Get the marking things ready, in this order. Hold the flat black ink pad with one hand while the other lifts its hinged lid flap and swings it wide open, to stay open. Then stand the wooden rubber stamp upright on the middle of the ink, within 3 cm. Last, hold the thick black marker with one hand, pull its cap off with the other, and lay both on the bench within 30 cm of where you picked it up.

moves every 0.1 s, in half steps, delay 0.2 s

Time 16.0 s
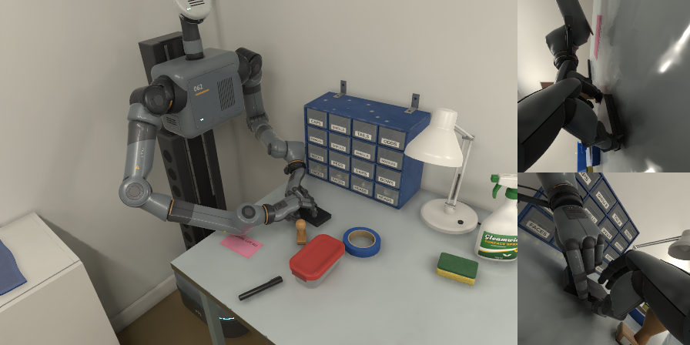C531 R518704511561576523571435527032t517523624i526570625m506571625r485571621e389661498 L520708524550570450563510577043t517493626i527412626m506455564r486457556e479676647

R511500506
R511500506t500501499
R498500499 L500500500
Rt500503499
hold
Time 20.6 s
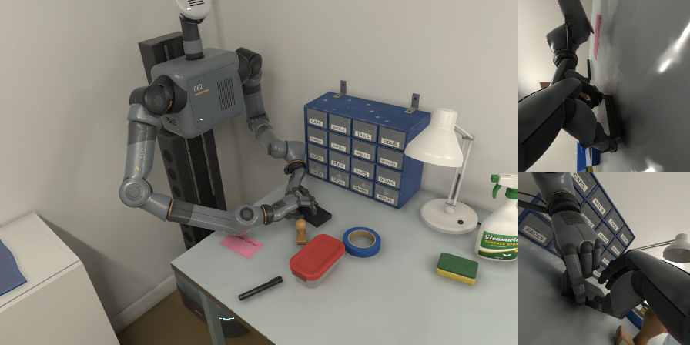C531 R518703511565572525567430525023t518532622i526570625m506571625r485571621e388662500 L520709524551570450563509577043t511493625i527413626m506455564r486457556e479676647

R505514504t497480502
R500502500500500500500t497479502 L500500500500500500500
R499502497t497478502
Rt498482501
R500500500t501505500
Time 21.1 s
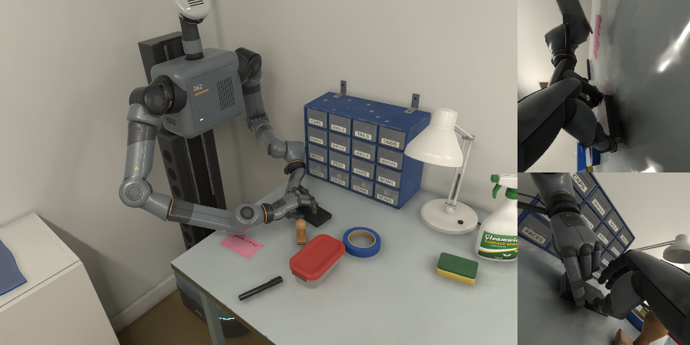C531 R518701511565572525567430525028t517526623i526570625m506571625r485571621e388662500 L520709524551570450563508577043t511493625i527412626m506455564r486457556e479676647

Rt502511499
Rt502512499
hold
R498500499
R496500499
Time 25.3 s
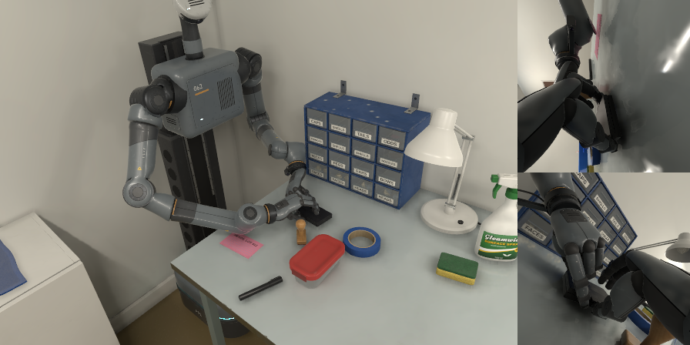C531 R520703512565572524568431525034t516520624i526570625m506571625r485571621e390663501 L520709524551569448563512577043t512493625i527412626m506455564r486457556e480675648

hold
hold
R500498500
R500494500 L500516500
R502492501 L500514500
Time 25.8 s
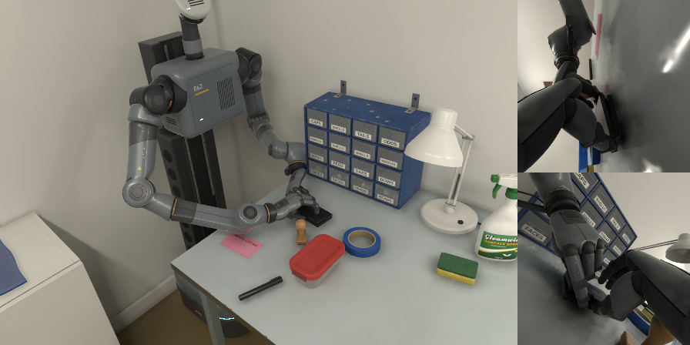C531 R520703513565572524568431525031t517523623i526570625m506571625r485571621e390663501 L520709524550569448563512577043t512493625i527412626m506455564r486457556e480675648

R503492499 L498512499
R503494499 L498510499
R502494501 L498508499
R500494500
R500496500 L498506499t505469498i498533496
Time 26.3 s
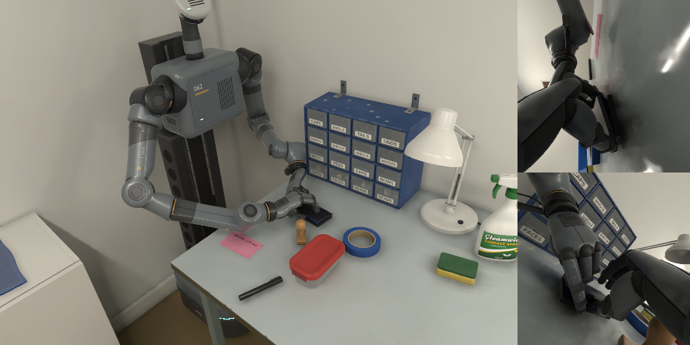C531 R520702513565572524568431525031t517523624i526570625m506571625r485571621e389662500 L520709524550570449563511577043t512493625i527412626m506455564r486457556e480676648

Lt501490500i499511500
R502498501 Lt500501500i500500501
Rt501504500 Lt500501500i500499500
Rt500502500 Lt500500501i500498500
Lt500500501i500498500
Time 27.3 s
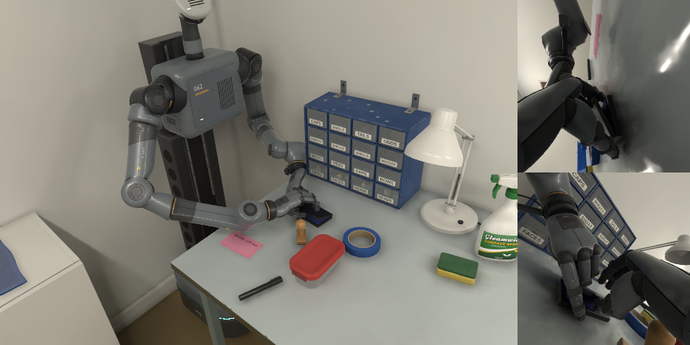C531 R520701513565572524568431525028t517526623i526570625m506571625r485571621e389662499 L520709524551570450563510577056t511502624i528403626m506455566r487458558e480676647

Rt500499500 Lt503504499i500499499m500499506r500501505
Rt500499500 L499502502i500501500m500499505
L495500507m500500504
L490498516t503501500
L484496522m500500499
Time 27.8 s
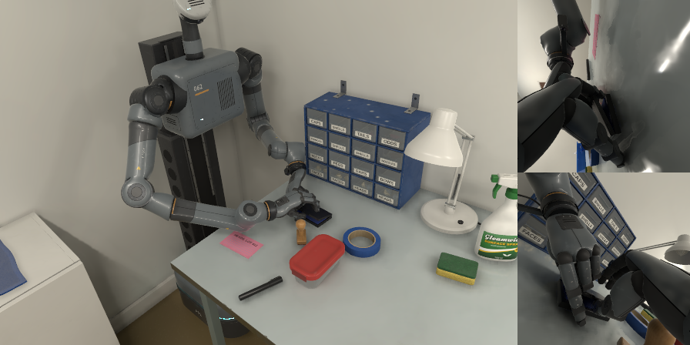C531 R520701513565572524568431525031t517523623i526570625m506571625r485571621e389662499 L520709524551570450563509577069t516512622i529398625m506456576r487459566e480676648

R500498500 L481494525i500496499m500500498
R502496501 L481492525498498499500t501499501
R502494501 L481492523496496499500t499497501i500501500m500501499e463492521
R503488503 L485494518494492498500t498492501i499508500
R503484503 L491494514493488495500t498487501i499513500m500500499
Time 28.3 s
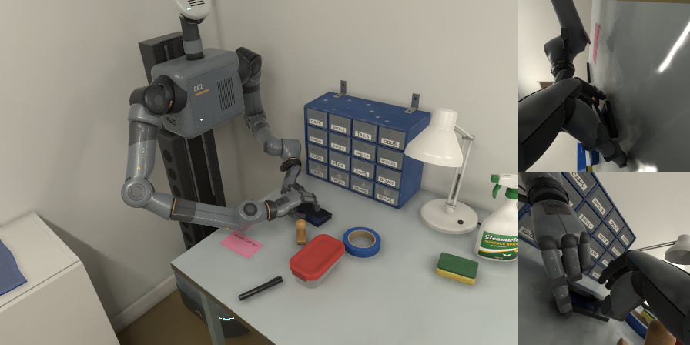C531 R521700513565572524568431525031t517523623i526570625m506571625r485571621e389662499 L516708530551570450563509577070t519513622i529398625m506456576r487459566e476674653

R503484503 L492494510493486495500t499489501i499510500
R505484504 L493494508494486494500t500490500i500504500
R505482504 L495494509494484494500t500495500i500503500
R505482504 L495494509493484495500t500499500i500499500e450486497
R505484504 L495494507493486495500t500491500i499510500m500500499r500500499e462488499
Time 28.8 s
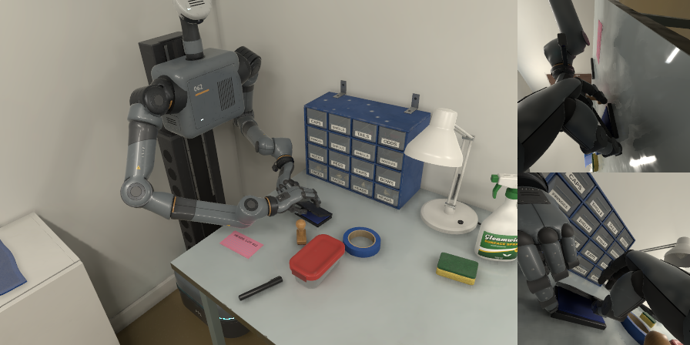C531 R522697514565572524568431525031t517523623i526570625m506571625r485571621e390661498 L513706534559565452554512583049t517499624i527411625m506456575r487459566e462672655

R505486504 L497496503493490495500t500498500i500502500m500501500r500501500e467490497
R505488504 L501500498497492497500t500493500i500506500m500500501e482498492
R506490502 L505500491498496499500t500498500i500504500m500500501r500500501
R506492502 L509500486498498499500i500504500
R505492504 L510502484t500498500i500504500e515508488
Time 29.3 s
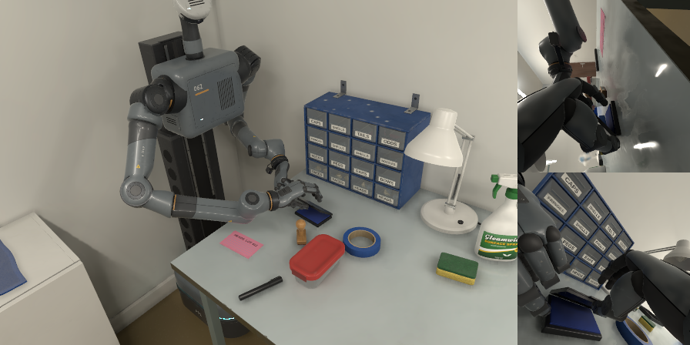C531 R523692515565572524568431525031t517523623i526570625m506571625r485571621e390659496 L513705535567560456545514588039t517492624i527416625m506456575r487460566e452669654

R503492503 L508500484t500498500e520510492
R504494501 L506500487497500501500t500497500e519508494
R502496501 L505502491t500497500e516506497
R502498501 L504502495t500492499i499510498m500500499r500500499e513504498
Lt499499500i500500499m500500499r500501500e508502501
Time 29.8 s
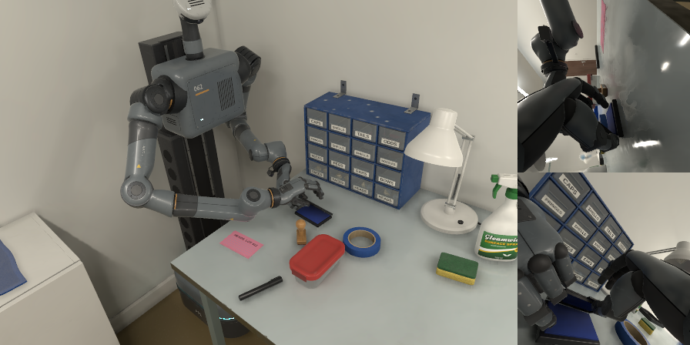C531 R524690515565572524568431525031t517523623i526570625m506571625r485571621e391658495 L515705531567560456544516588033t517488624i526422625m506456575r487460567e456672651

Lt499500500i500498500m500500499r500501500
Lm500500501r500500501
Lt500501500m500500501r500499500
hold
L500502500
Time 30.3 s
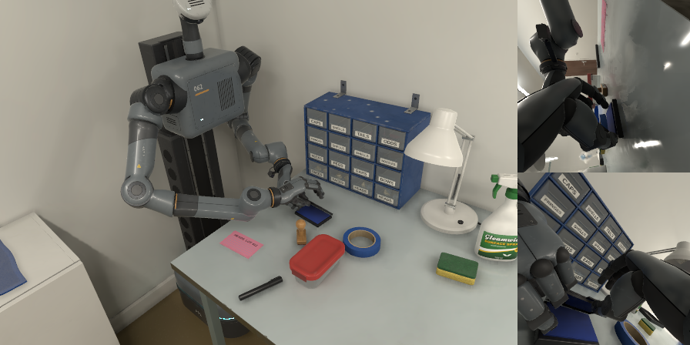C531 R524690515565572524568431525031t517523623i526570625m506571625r485571621e392658494 L515705530567560456544516588030t517485624i526422625m506456575r487460567e457672651

L500506500
L500510500
L501510498
L500500500
hold
hold
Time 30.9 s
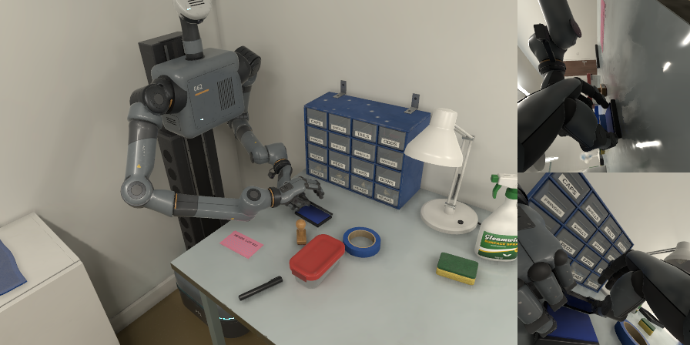C531 R524690515565572524568431525031t517523623i526570625m506571625r485571621e392658494 L515706530567559455544517588030t517485624i526423625m506456575r487459567e457672651

hold
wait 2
L502502501
R501498498 L502504501
R502496501 L500508500
R507492505499500504500 L500510500
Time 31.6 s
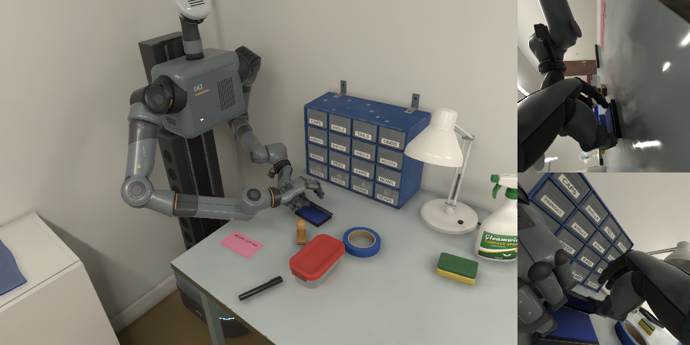C531 R524690515565572524568431525031t517523623i526570625m506571625r485571621e392658494 L516706530567560456544516588030t517485624i526422625m506456575r487459567e458672651

R519486513497500508500
R531480521496498511500 L502510501
R538478530495498515500
R544482532494500517500
R545490535494500517500
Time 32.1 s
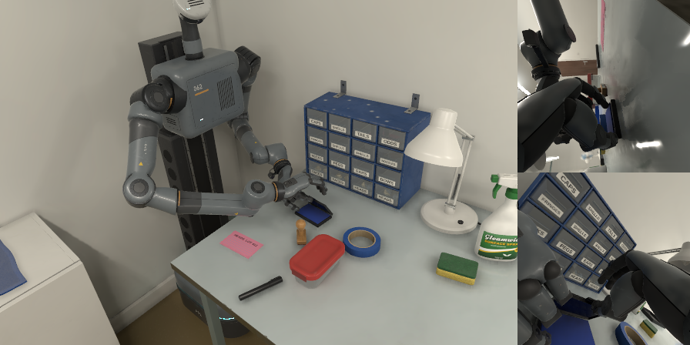C531 R528687518561576523571435527031t517523623i526570625m506571625r485571621e396654489 L515706530567559455544517588030t517485624i526422625m506456575r487459567e458672651

R545498535494500517500
R545506535493500519500
R543512534493500519500
R541520533492500516500
R540526531492500516500 Li500499501
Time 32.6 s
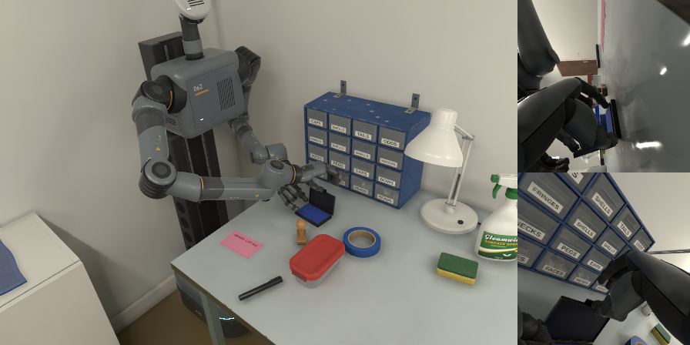C531 R541686528546587518581450530031t517523623i526570625m506571625r485571621e422634479 L516706530567559455544517588030t517485624i526422625m506456575r487459567e458672651

R537532528494500517500
R534536524494500517500
R526538517495500513500 Li500499500
R519534513494500511500
R514528509495500509500
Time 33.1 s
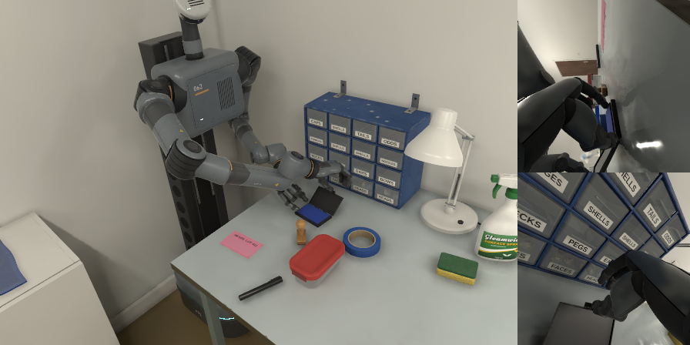C531 R549693536534593513587464533031t517523623i526570625m506571625r485571621e439626482 L515706530567559455544517588030t517485624i526422625m506456575r487459567e458672651

R509518505497500508500
R506510502
hold
hold
Li500499500
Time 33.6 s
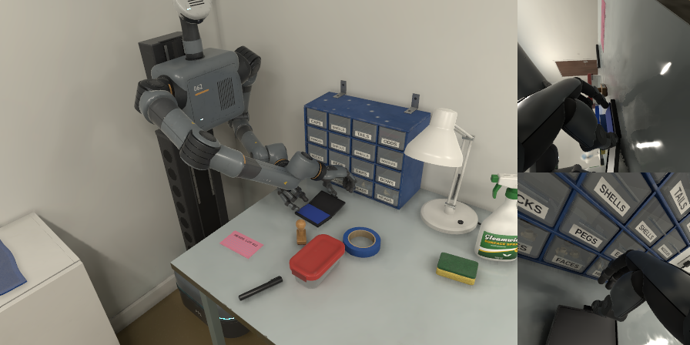C531 R553700538527596510590472534031t517523623i526570625m506571625r485571621e447623487 L516706530567559455544517588030t517485624i526422625m506456575r487459567e458672651

R500498500t500498500i500503500m500503500r500502500
R499488497 L499502502
R498474495t500498500i500502500m500502500 L499490504
R496462494 L497478503e502498507
R493458495 L497470503498500499500e511498512
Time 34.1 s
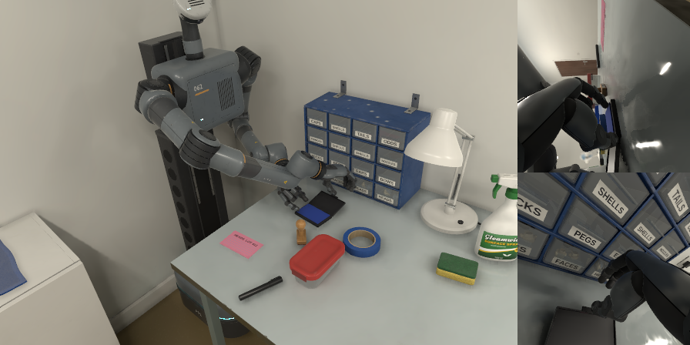C531 R552698538527596510590471534035t517521623i526573625m506573625r485573621e447622486 L515706531567560455544517588030t517485624i526421625m506456575r487459567e458672651

R494464498 L497474503i500501500e514498513
R496474499 L497482503e511498510
R499486497 Le507500505
L500498500
R500500500
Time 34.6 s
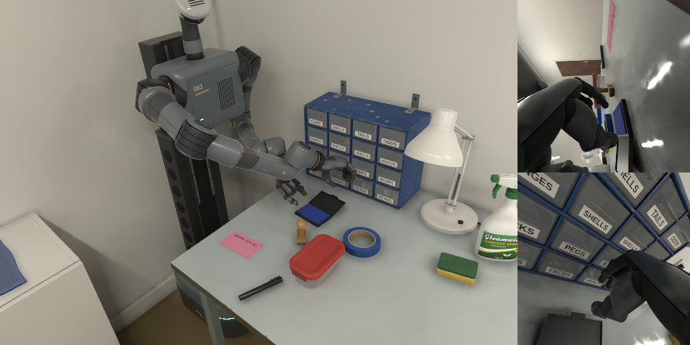C531 R551689537527596510590472534036t517521623i526573625m506573625r485573621e446613483 L515700531567559455544517588030t517485624i526422625m506456575r487459567e460672654

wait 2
Lt500503501i500496501m500500504
Lt500511501i501487501m500496521
Lt500520500i502479500m500473542
Lt500523498i502480498m500448543
Lt500517497i501486497m500447526
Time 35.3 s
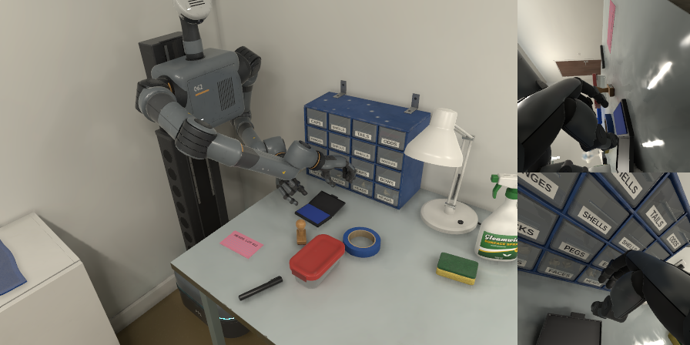C531 R551689537527596510590472534036t517521623i526573625m506573625r485573621e446613484 L515700531567559455544517588036t517489624i527417626m506456582r487459567e460672654

Li501492498m500461508
Lm500481500
hold
hold
hold
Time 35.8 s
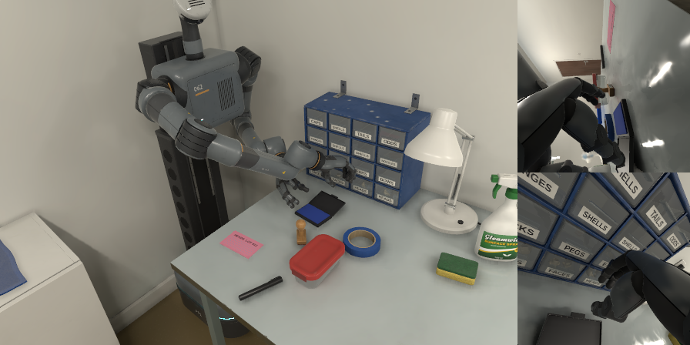C531 R551689537527596510590472534036t517521623i526573625m506573625r485573621e446613484 L515700531567559455544517588096t516512622i529394623m506396625r487459567e460672654

R502486494496500501500 L500496489497502508500t500496501i499509501m500504500
R506468487490502499500 L498494476495504513500t500491502i499512502m500510500
R507452479488504498500e511438500 L498490463493506519500t500487502i499513501m500512500
R505444474486504497500e503426499 L496486452493508525500t500485501i499512500m500512500
R499434466487506495500e494426498 L496480444493512527500i499510500m500512500
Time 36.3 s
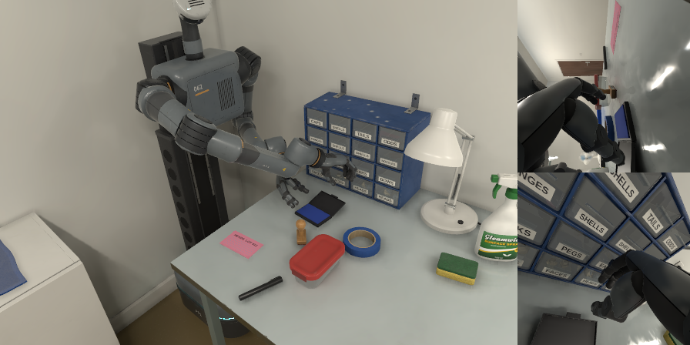C531 R552685535527596507590472535036t517521623i526573625m506573625r485573621e447608483 L514699529563562453544521587093t517509623i528402625m506397625r487459567e463673653

R494430458489508496500 L496478437493514527500t500492500i500503500m500506500
R481430451493508495500 L496476431496516528500t500497500i500502500m500505500
R472430446500510494500 L498470427500518525500t500497500i500502500m500502500
R459436441506512494500 L500468428501520522500t501484499i499509500m500508499r500500498
R451446441512514496500 L500468432505520517500t500501500i500500499m500501500r500501500
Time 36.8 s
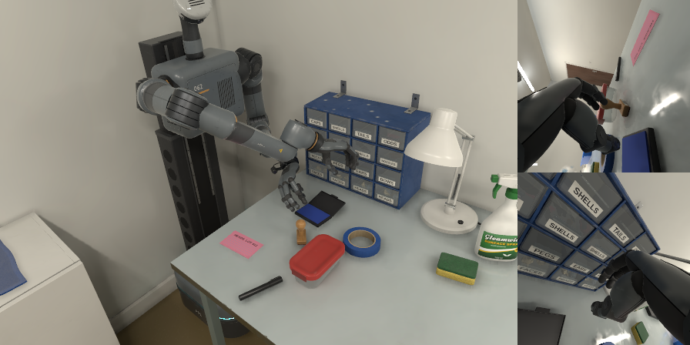C531 R551668525531595495591472532036t517521623i526573625m506573625r485573621e443589482 L513695513541572444546537581063t517493624i527413625m506412625r487459567e482677643

R451458445514514496500 L501470443507518511500t501487498i500506499m500508499r500500499
R454470454514512496500 L499474455506514506500t500507500i500496500m500498501r500500501
R463480466513510498500 L500480468507510505500m500498500e533490459
R472488477511506500500 L502486477506508502500e521492469
R485496488506504500500
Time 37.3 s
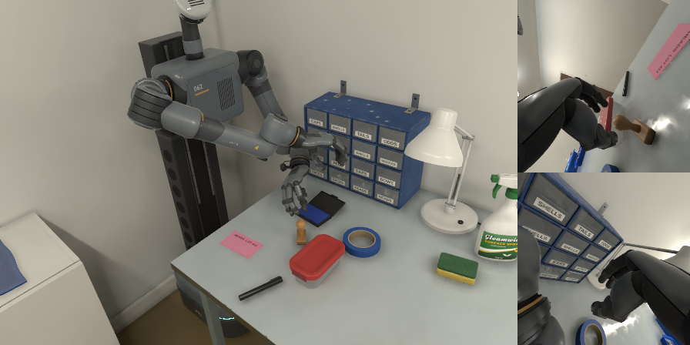C531 R538654510535594500592465517036t517521623i526573625m506573625r485573621e422585474 L512687496521579442554540574047t517483623i527419624m506419624r487460566e503674626

L501498498
hold
hold
Rt500501500r500499500 L501510498t500497500i500502500m500503500
Ri500499500m500499500 L501520498t500495500m500502500
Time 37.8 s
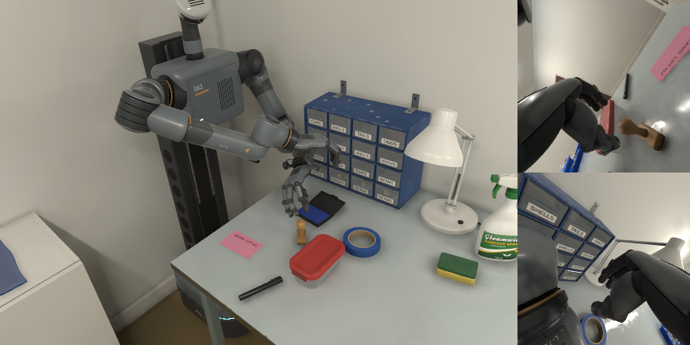C531 R535653507536593504593464512036t517521623i526573625m506573625r485573621e416585473 L512685493518580443556539573059t517491624i527415625m506415624r487460567e506673622

L501530498t501481498i499509500m500509499r500500498
L501536496t500499500i500501500m500501500r500501500
L503536497t500486498i499509499m500508499r500500499
L503532497t499508501i500498500m500498501r500500501
L503524499t499507500
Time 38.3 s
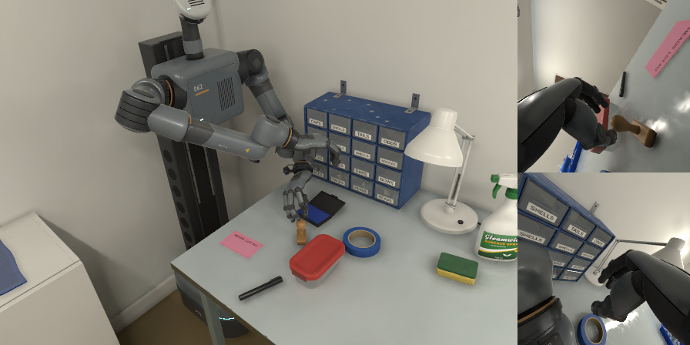C531 R535653507536593504593464512034t517522623i526572625m506572625r485572621e417585473 L512691492518580443556539573042t518480623i526421625m506421624r487460566e505673623

L501516498
L500510500t500504500
hold
hold
Lt500496500i500503500m500503500
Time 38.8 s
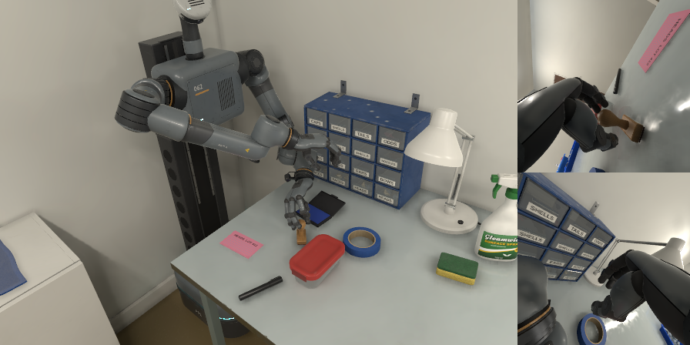C531 R535653507536593504593464512034t517522623i526572625m506572625r485572621e417585473 L513697492518580443556539573051t516487624i527419625m506419625r487460567e505673623

Lt500491500i499509500m500509500
Lt500488500i499512500m500512500
Lt500488500i499513500m500513500
Lt500490500i499506500m500506500
Lt500496500i500505500m500505500
Lt501493498i500506498m500504498
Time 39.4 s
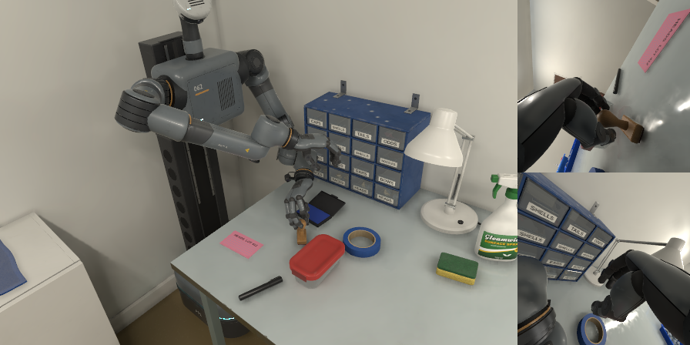C531 R535653507536593504593464512034t517522623i526572625m506572625r485572621e416585473 L513697492518580443556539573029t517476624i526431625m506431625r487460567e505673623

Lt503478492i499514496m500512495r500500498
Lt504467486i499518493m500516492r500500497
Lt504470488i499516494m500513494
Lt504470489i499518494m500514494r500500497
Lm500514495r500500497
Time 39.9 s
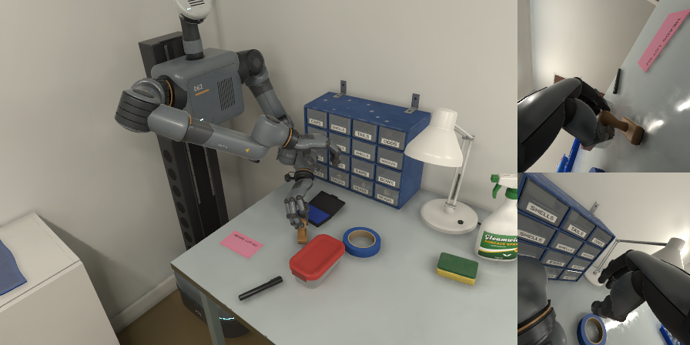C531 R535653507536593504593464512034t517522623i526572625m506572625r485572621e416585473 L513697492518580443556539573022t516473623i525434625m506435624r487460565e505673623

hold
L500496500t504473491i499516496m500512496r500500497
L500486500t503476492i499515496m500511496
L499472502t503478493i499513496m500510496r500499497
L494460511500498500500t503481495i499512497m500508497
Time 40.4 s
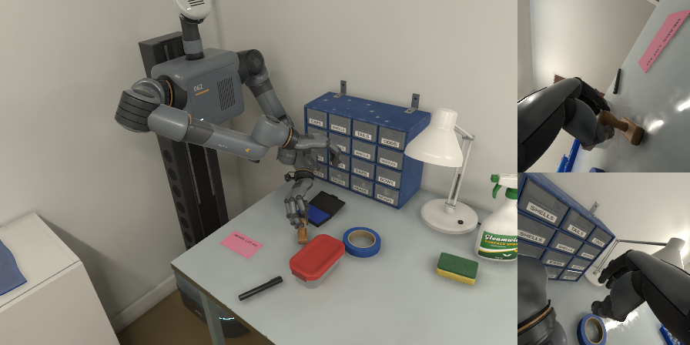C531 R535653507536593504593464512034t517522623i526572625m506572625r485572621e417585473 L513697492518580443556539573022t516473623i525434625m506435624r487460560e505673623

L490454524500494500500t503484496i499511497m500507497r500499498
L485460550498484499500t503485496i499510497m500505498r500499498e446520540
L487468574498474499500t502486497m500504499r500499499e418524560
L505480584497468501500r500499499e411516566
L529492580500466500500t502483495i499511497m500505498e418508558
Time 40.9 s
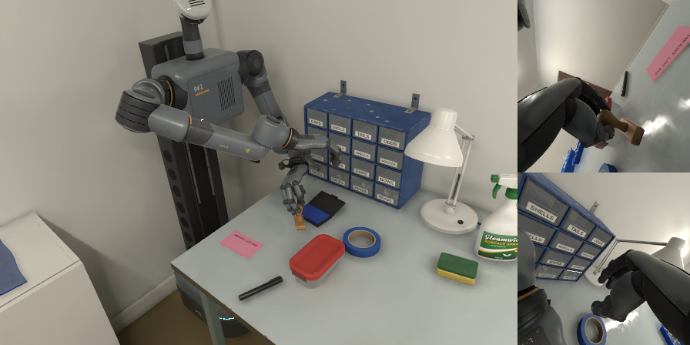C531 R535653507536593504593464512034t517522623i526572625m506572625r485572621e417585473 L510686502525580445548539579022t516474623i525434625m506437624r487458557e496676631

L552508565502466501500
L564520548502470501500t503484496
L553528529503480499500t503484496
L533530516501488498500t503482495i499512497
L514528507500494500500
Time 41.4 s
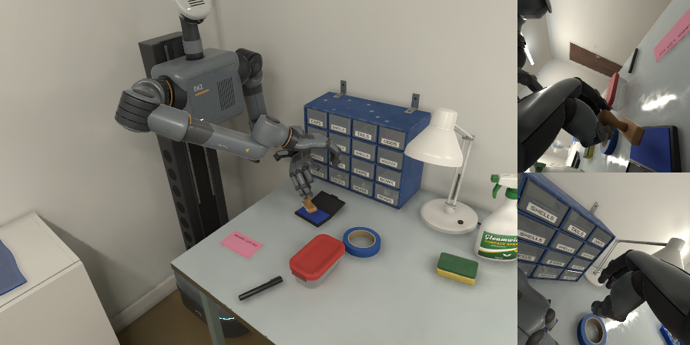C531 R535653507536593504593464512034t517522623i526572625m506572625r485572621e417585473 L522688517537580454526539588021t516473623i525434625m506437624r486457556e482677640

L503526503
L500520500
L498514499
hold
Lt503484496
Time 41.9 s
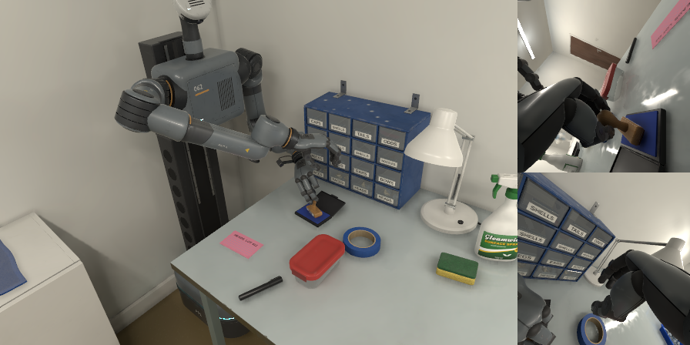C531 R535653507536593504593464512034t517522623i526572625m506572625r485572621e416585473 L525694519539580455522539589021t516473623i525434625m506436624r486457556e480677642

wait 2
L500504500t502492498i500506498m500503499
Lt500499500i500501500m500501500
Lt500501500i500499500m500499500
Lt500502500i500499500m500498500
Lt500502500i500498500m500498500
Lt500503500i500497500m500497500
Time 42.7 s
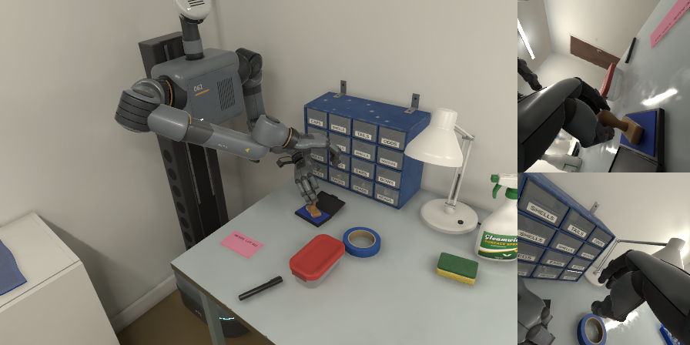C531 R535653507536593504593464512034t517522623i526572625m506572625r485572621e417585473 L525695519539580455522539589025t516474623i525432625m506435625r486457556e480677642

Lt501508500i501492500m500491500r500501504
Lt501510500i501490499m500488500r500501505
Lr500500506
Lr500501506
Li500499500
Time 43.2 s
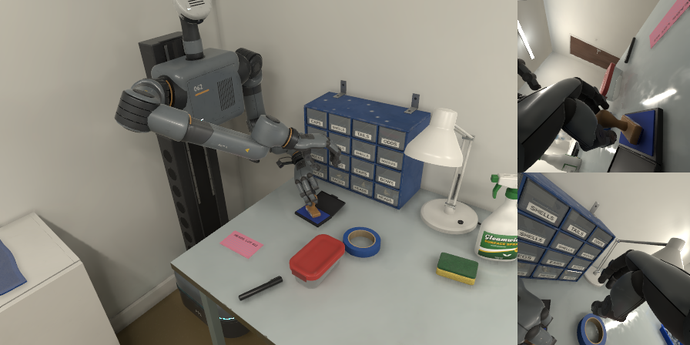C531 R535653507536593504593464512034t517522623i526572625m506572625r485572621e417585473 L525695519539580455522539589043t516483623i526423625m506424625r487458560e480677642

Lr500501504
L499492502t500501500i500499500m500499500
L496478505
L493466508
R499502497 L488456509501500503500e496500501
